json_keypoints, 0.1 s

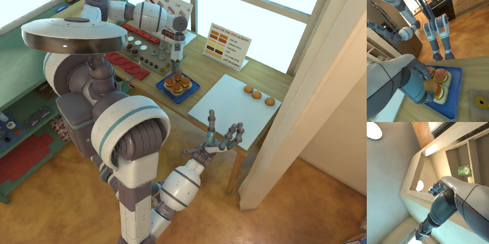R 326 -288 1249, 48 34 81, -7 -91 42, 119, tips 21 -14 152, 30 130 154, 6 130 154. L 547 295 957, -1 -1 -100, 69 73 -1, 39, tips 21 -27 154, 34 -86 154, 9 -87 154. Base. Camera -79 -601 1998, 32 45 -83, 77 -64 -5
{"right": {"points": [268.3, -328.3, 1152.0, 330.3, -224.7, 1220.2, 321.1, -350.6, 1278.3], "thumb": [21.4, -13.6, 151.9], "index": [29.9, 129.7, 153.6], "middle": [5.8, 130.3, 154.5]}, "left": {"points": [548.2, 295.3, 1077.2, 567.6, 316.1, 956.9, 527.0, 273.0, 957.4], "thumb": [21.4, -27.1, 153.6], "index": [33.9, -86.2, 154.3], "middle": [9.2, -87.4, 154.5]}, "base": [0.0, 0.0, 0.000]}

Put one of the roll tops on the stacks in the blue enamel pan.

{"right": {"points": [268.2, -328.2, 1152.1, 330.2, -224.6, 1220.2, 320.9, -350.5, 1278.3], "thumb": [21.2, -13.5, 151.9], "index": [30.0, 129.5, 153.6], "middle": [5.7, 130.2, 154.5]}, "left": {"points": [548.1, 295.4, 1073.3, 567.2, 315.8, 953.0, 527.5, 273.6, 953.5], "thumb": [21.4, -27.7, 153.4], "index": [33.9, -85.7, 154.1], "middle": [9.2, -86.7, 154.0]}, "base": [-0.1, 0.0, 0.000]}
